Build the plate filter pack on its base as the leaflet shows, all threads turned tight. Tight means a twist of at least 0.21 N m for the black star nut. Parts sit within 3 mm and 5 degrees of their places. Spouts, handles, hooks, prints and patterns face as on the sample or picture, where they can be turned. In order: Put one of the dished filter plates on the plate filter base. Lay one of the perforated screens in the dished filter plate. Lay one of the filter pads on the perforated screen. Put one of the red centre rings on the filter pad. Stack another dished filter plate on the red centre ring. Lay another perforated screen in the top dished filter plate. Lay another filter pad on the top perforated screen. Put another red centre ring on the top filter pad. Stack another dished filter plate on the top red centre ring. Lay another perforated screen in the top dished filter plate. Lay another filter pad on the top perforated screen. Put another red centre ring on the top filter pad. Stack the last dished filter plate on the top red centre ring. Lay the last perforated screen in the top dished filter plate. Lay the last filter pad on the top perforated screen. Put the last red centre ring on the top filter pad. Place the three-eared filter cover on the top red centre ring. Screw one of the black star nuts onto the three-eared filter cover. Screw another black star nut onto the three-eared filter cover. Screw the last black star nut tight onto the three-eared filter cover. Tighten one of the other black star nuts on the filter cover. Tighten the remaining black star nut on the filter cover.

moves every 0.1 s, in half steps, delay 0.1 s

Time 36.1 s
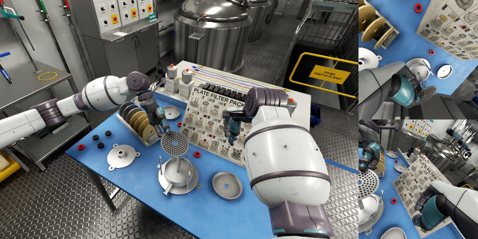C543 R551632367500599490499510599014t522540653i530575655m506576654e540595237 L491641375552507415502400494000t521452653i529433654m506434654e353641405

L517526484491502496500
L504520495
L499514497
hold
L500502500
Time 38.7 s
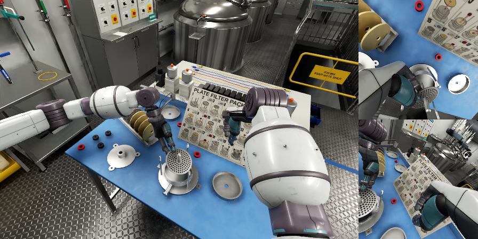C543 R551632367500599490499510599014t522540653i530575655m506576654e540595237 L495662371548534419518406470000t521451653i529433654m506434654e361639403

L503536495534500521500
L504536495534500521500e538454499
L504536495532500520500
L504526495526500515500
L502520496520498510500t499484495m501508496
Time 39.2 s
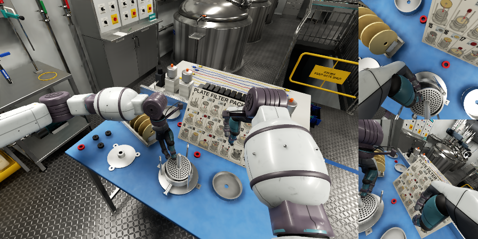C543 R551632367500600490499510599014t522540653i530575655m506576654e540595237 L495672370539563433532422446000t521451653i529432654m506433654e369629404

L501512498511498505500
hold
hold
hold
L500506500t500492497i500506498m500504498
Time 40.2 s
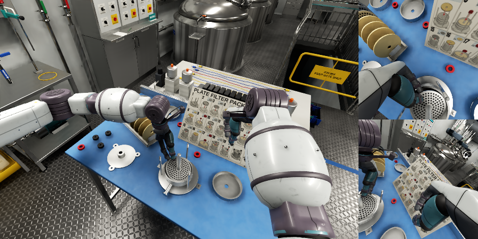C543 R551632367500600490499510600014t522540653i530575655m506576654e540595237 L493675373536571439536429439002t520454654i529431654m506432655e371627404

L441448540517526488500t500505500i500495500m500494500e430464530
L431444538520530487500t500509500i500492500m500491500e418462531
L425442535520532485500t501508500i500492500m500492500e410464530
L423448536520534485500i500496500m500495500e404472524
L421450535520534485500e401474521
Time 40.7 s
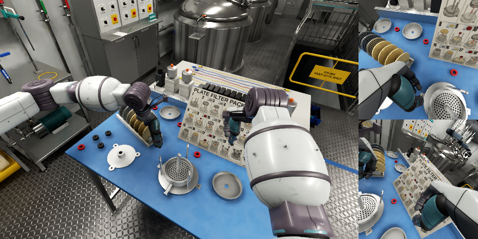C543 R551632367500600490499510600014t522540653i530575655m506576654e540595237 L477662383530577443512438422018t521461653i529422654m506423654e353619410

L419450534520534485500t500501500e399474516
L417454533520534485500e395480511
L417452533520534485500e393480506
L417456533520534485500e389484500
L415456532520534485500e387486494
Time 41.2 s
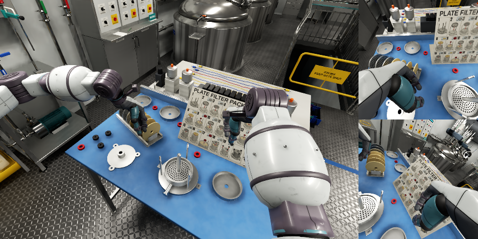C543 R551632367500600490499510599014t522540653i530575655m506576654e540596237 L456650392524583451480454413020t521462653i529422654m506422655e327613414

L415460534520532485500e388488488
L413464533520532485500e384492482
L415460534520534485500e383492476
L413464533520534485500e382494469
L413466533520534485500e382496463
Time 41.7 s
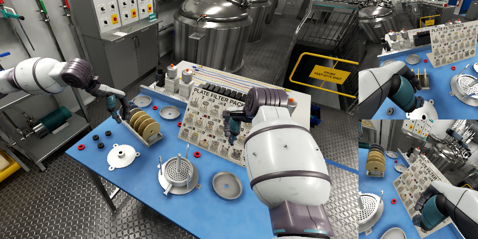C543 R551632367500600490499510600014t522540653i530575655m506576654e540595237 L434641401522589461450476417020t521462653i529422654m506422655e299610410

L413466533520534485500e383496457
L413474533520532485500e392498452
L418480531518530486500e397498450
L437486525514522489500
L458492518508516493500
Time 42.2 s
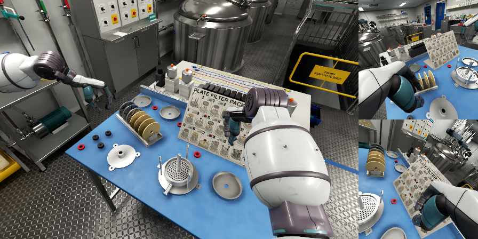C543 R551632367500600490499510599014t522540653i530575655m506576654e540595237 L413634409524593471427497431020t521462653i529422654m506422655e271609400

L482498509504508497500
L496502505
L502502501
hold
hold
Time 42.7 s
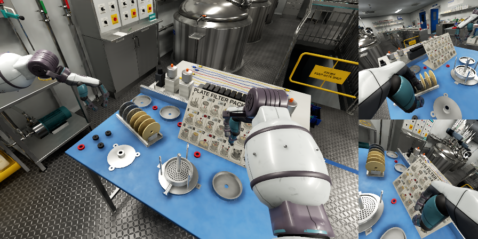C543 R551632367500600490499510599014t522540653i530575655m506576654e540595237 L409633411525593472424501435020t521462653i529422654m506422655e264609396

Lt500502500i500497501m500501499
Lt500512502i499485503m500509493
Lt499530503i496469503m501522472
Lt501539501i494457499m502523452
Lt501538497i494468496m502510453
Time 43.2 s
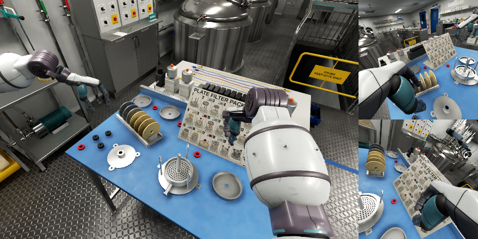C543 R551632367500600490499510599014t522540653i530575655m506576654e540595237 L409633411525593472424500435042t521482656i527398658m507439635e264609396

Lt501525496i496480495m501503472
Lm501501489
Lm500501494
hold
hold
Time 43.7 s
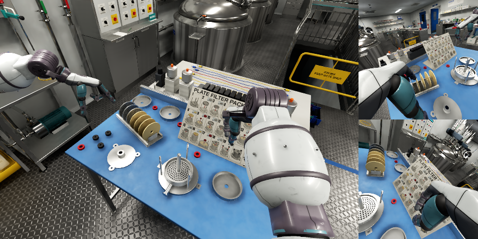C543 R551632367500600490499510599014t522540653i530575655m506576654e540595237 L409633411525593472424500435083t522513652i522372653m508446594e264609396

hold
R487492509499498502500 Lt500494502i500503501
R470486521499494502500 Lt500490501i500506501
R444486542500488504500 Lt500487501i500509501
R426496557499484506500 Lt499488500i499509500
R410506567499480506500e499498562 Lt499490500i499507499
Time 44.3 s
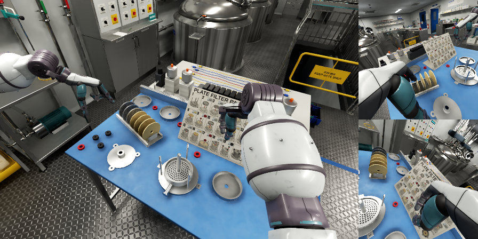C543 R545630371499599490495510599014t522540653i530575655m506576654e541595241 L409633411524593472424500435069t522504654i522381656m508446593e264609396

R406514570501480507500e497496570 Lt500490500
R404520569500480509500e496504569 Lt500491499i500505499
R404528569500482509500e494512573 Lt501490493i500507499
R404528569500480509500e490510580 Lt501489487i500509496
R406528570501480507500e488508576 Lt502490484i501510490
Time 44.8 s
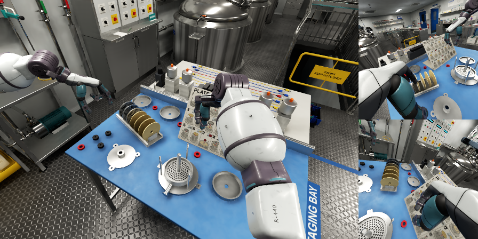C543 R522634388494599489477510597014t522540653i530575655m506576654e540596259 L409633411524593472424500435048t522487652i521392655m508446593e264609396

R406530570500480509500 Lt501495489i502509485
R404532569500480509500 Lt501495492i503509485
R404530569500480509500 Lt501495495i500501501
R404532569501482507500e473518583 Lt501492496i499501507m500500497
R406530570501482507500e469516583 Lt500499499i501502496m500499500
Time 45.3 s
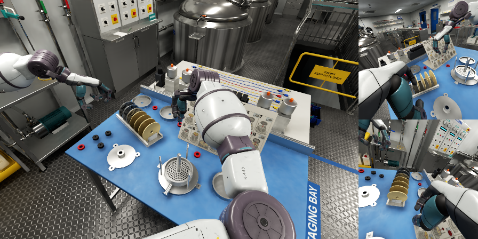C543 R498641405489599487460508591014t522540653i530575655m506576654e535600280 L409633411524593472424500435028t524475634i524407639m508446593e264609396

R406530570501480507500e464518589 Li501502492
R407532568501480507500e459524589 Li501500492m500500501
R406532570501480507500e454524591 Lt500501500i500498500
R404526569502482510500e449526587 Lt500496499i500503500m500501498
R404528569500482509500e443528586 Lt500501500i500501499m500500501
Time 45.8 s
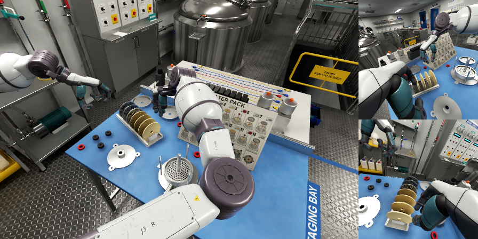C543 R474648423486598485445505583014t522540653i530575655m506576654e525604302 L409633411524593472424500435027t524474633i524407636m508446593e264609396

R408522566501482507500e438522586 Lt500499500i500501499m500500501
R414520563502482505500e437522579 Lt500498500i500502499m500500498
R432510549502486505500e448514561 Lt500501501i500501500m501500500
R456506532501490503500e464504542 Lm500500501
R480504515
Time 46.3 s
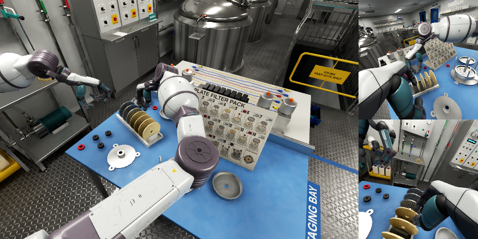C543 R452654438482597482432501574014t522540653i530575655m506576654e510610323 L409633411524593472424500435023t524472633i525410635m509446591e264609396

hold
Lt500501500
hold
hold
hold
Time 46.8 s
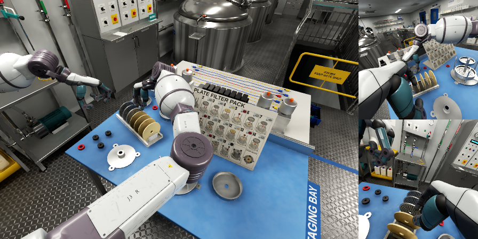C543 R449654440482597482431501572014t522540653i530575655m506576654e508610326 L409633411524593472424500435025t524474634i525410636m508446593e264609396

R498514495501502503500
R494530490501504503500
R493542488
R491540491
R494534495
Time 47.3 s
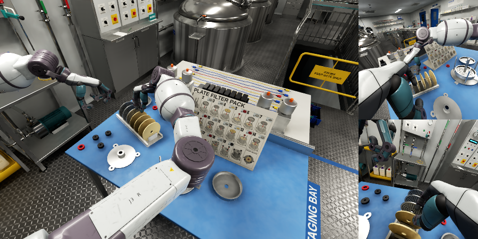C543 R448659439481597483432500574014t522540653i530575655m506576654e509613324 L409633411525593472424500435026t524474634i525410636m508446593e264609396

R493526497
hold
R499504497
hold
Rm500501501
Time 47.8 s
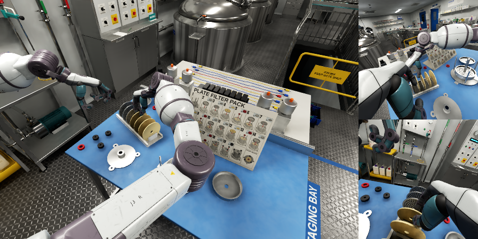C543 R447664438480597483432499574014t522540653i530575655m506574654e510616323 L409633411524593472424500435026t524474634i525410636m508446593e264609396

Rm500501501
Rt500504500i500497500m500498501
Rt500505500i500495500m500496500
Rt500505500i500495500m500495500
Rt500505500i500495500m500495500
Rt499504500i500495500m500495500
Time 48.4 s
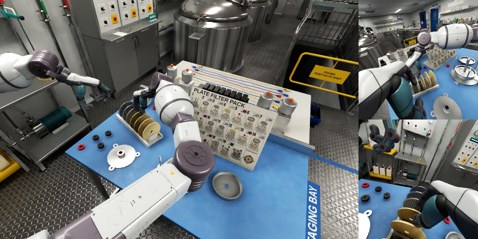C543 R447664438481597483432500574005t522545653i530570655m506570654e510616323 L409633411525593472424500435026t524474634i525410636m508446593e264609396

Rt499505500i500495500m500495500
Rt500504499i500498499m500499499
Rt501508497i500496498m500498498
Rt501512495i500494497m500497497 L500500500
hold
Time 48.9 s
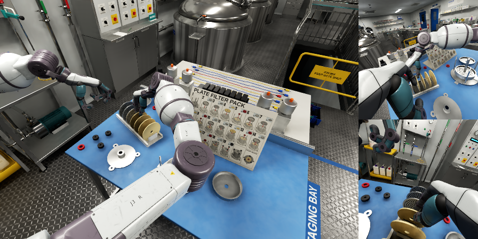C543 R447664438481597483432500574000t522548653i530568655m506568655e510616323 L409633411525593472424500435026t524474634i525410636m508446593e264609396

R500490500t501512496i500492497m500495498
R500474500
R500452500e503472499
R500438500e503460504
R503420499e504454502
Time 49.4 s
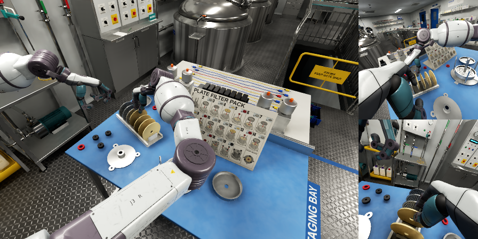C543 R447658438481597483432499574000t522548653i530567654m505568654e510614323 L409633411524593472424500435026t524474634i525410636m508446593e264609396

R506402496e504450502
R511382492497504501500e504442500
R517376488492508503500e504436497
R523384485483516503500e500434496
R529398485473524505500e495438502
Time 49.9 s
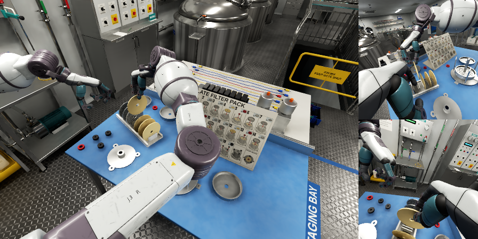C543 R450631436479596480435501576000t522548653i530567654m505568654e511601323 L409633411525593472424500435026t524474634i525410636m508446593e264609396

R533414483469530505500e496440498
R542430478464532505500e500450491
R550432471464534505500e506452483
R559444462465532508500e512464479
R567462454466532506500e520470468
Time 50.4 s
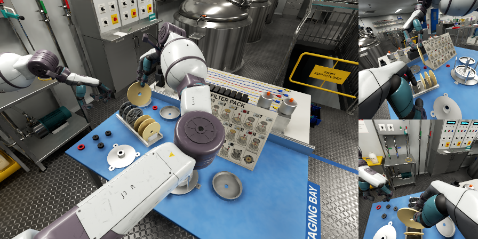C543 R459611429467586462457522587000t522548653i530567654m505568654e511586321 L409633411525593472424500435026t524474634i525410636m508446593e264609396

R570480452466532506500
R571492450466532506500
R573514446464532505500
R574524445464532505500e533506456
R572530444466532506500e533506454
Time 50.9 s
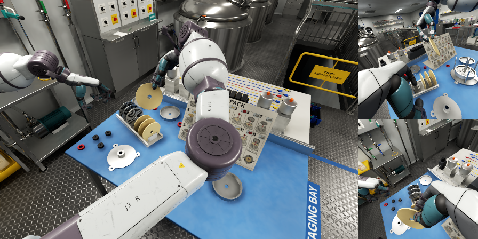C543 R476608416450571450480546586000t522548653i530567654m505568654e518583312 L409633411525593472424500435026t524474634i525410636m508446593e264609396

R567536444466532506500e532512451
R563540444466532506500e531512450
R561546443464532505500
R558548444466532506500
R558550444466530506500
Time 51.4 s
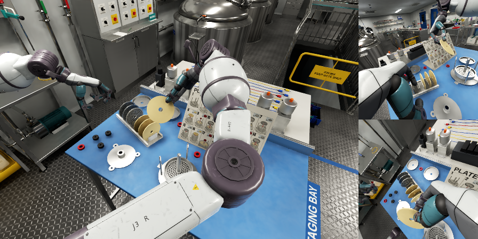C543 R492617402432552449499570572000t522548653i530567654m505568654e526586299 L409633411525593472424501435026t524474634i525410636m508446593e264609396

R555552442466530506500
R552552439466532506500e525516448
R551554436466532506500e524514441
R549552435466532506500
R546554433464532505500
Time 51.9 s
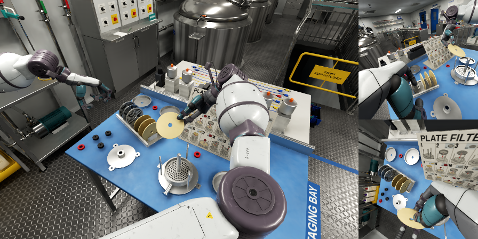C543 R504629387416533457511588546000t522548653i530567654m505568654e533591285 L409633411525593472424500435026t524474634i525410636m508446593e264609396

R540554431464532505500
R538550427466532506500
R529542425469530505500e518510426
R523536425469528505500e514506425
R513526437476522504500e511504436
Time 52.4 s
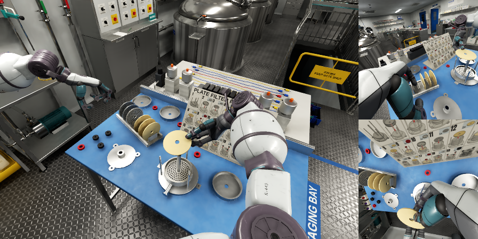C543 R513641370405519475515598515000t522548653i530567654m505568654e538597269 L409633411525593472424500435026t524474634i525410636m508446593e264609396

R508520457483514503500
R504518478490508502500
R501518494
R502514501
R500508500
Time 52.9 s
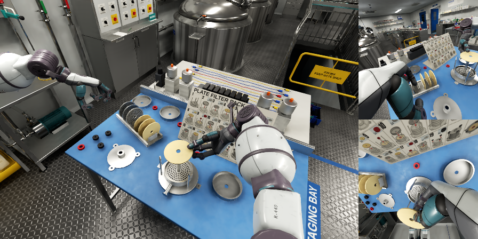C543 R514646362403514483514599502000t522548653i530567654m505568654e540598259 L409633411525593472424500435026t524474634i525410636m508446593e264609396

hold
hold
hold
hold
R503510504t502511496i499492497
R507520503
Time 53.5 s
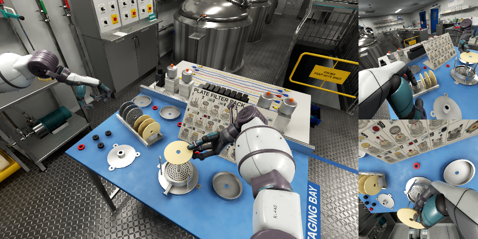C543 R514646362403514483514599502000t522548653i530567654m505568654e540598259 L409633411525593472424500435026t524474634i525410636m508446593e264609396

R505524503
R502520501
R500518500
R500516500
R500512500
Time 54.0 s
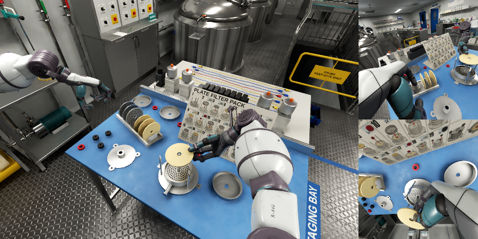C543 R515651363403514483514599502000t522548653i530567654m505567654e540601260 L409633411524593472424500435026t524474634i525410636m508446593e264609396

hold
hold
hold
R499504502501500494500
R497508501503498486500
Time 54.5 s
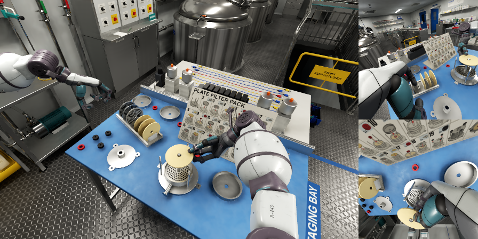C543 R515653363403514483514599502000t522548653i530567654m505567654e540601260 L409633411524593472424500435026t524474634i525410636m508446593e264609396

R496516500505498476500
R494522499507498468500e502478479
R494528499507500463500e502474479
R494532499508500461500
R496540498508500460500
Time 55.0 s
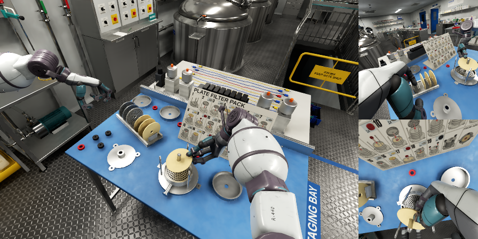C543 R515659363409538483537592507000t522548653i530567654m505567654e540597257 L409633411525593472424500435026t524474634i525410636m508446593e264609396

R496544500508500460500
R494544499508500461500
R494540499506500465500
R496532498505500471500
R496522500505500480500
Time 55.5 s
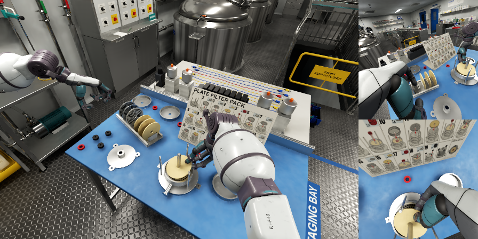C543 R514671363426566486565575512000t522548652i530568655m505568654e540595253 L409633411525593472424500435026t524474634i525410636m508446593e264609396

R498512499503500488500
hold
hold
hold
R504502502t501505499i500495499m501497499 L506488510
R508502502t501500500i500499500m500499500 L517476524
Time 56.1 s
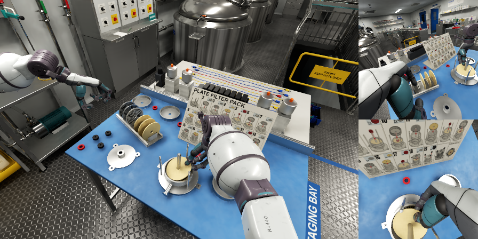C543 R514673362431571487569571514000t522548652i530568655m505568655e540595252 L409633411525593472424500435026t524474634i525410636m508446593e264609396

R522502504t500499500i500500499m500501500 L535468548
R539496508i500501499 L550472571
R553468510t500501499m500502499e499484506 L564482589e577498539
R559436511t500498500i500504501m500504500e496472505 L569496596e577500537
R562406510t499493500i500507500m500507500 L569512596e579504534
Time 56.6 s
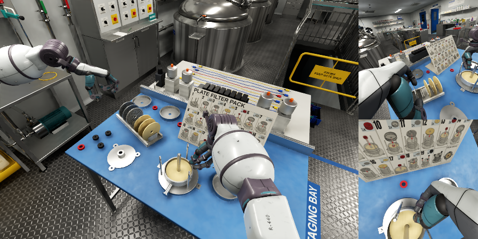C543 R521671364431571487570571514002t522547652i530570654m505569655e540595253 L418627424524593472424500435026t524474634i525410636m508446593e276609402

R565396507t499491501i500508500m500508500 L566524594
R568396506t500494501 L564538593
R574400507e495466520 L563548590
R576406508t500499500e494466526 L563560586
R575412510e492464530 L558568582
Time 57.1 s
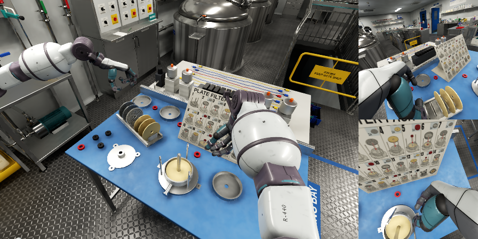C543 R537647366431571487570570514020t522538653i530578655m505578654e539587255 L435634447524593471424499435026t524474634i525410636m508446593e296612410

R562440505498500499500e494482526 L552580576
R547462505e495484524 L549582573
R526488501e497494514 L546594565
Re499496506 L543598558
R502498501500500500500 L536600553
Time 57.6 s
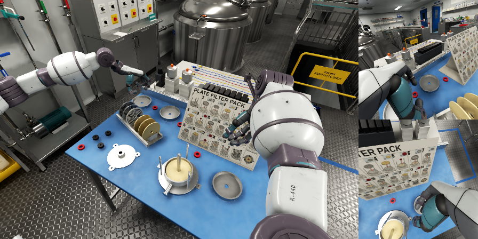C543 R551633367431571487570570513020t521538653i530578655m505578654e538582260 L448653466524593471424499435026t524474634i525410636m508446593e315619412

L531608546
L526608539501500498500
L522600533e544540492
L514582522
L509552513
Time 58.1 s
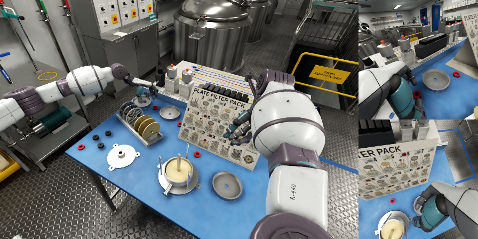C543 R552633367431571487570570513020t521538653i530578655m505578654e538582260 L456678477524592470424499435026t524474634i525410636m508446593e329630411

L505526504
hold
hold
hold
hold
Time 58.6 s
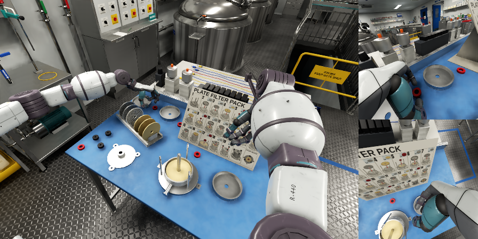C543 R552633367431571487570570513020t521538653i530578655m505578654e538582260 L457685479525593471424500435026t524474634i525410636m508446593e332633410

Rt500498500i500501500m500502500 L507510508
Rt500495500i500505500m500505500 L515520516
Rt500492500i500508500m500508500 L522536519499500502500
Rt500490500i500511500m501510500 L525542521
Rt500489500i500511500m501511500 L517542515
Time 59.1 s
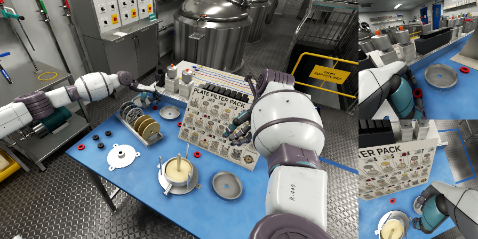C543 R552633367431571487570570513032t521532653i530585655m505585654e538582260 L460690482524593471424499435026t524474634i525410636m508446593e337634410

Rt500488500i500511500m500511500 L507536508
Rt500488500i500511500m500511500 L499528502
Rt500488500i500511500m500511500 L499522502
Rt500488500i500511500m500511500
Rt500489500i500511500m500511500 L500510500i500499500
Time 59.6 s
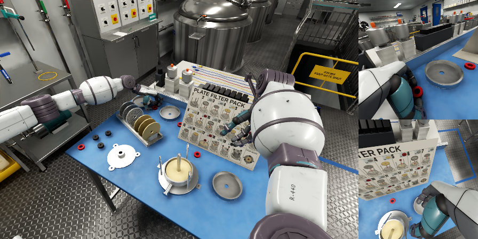C543 R552632367431571487570570513068t521514653i530602655m506602655e538582260 L461697483524593471424500435026t524474633i525410635m508446593e343637408

Rt500489500i500511500m500511500
Rt500489500i500511500m500511500
Rt500488500i500511500m500511500
Rt500489500i500509500m500511500
Rt501490499i500506500m500511500 Li499498500
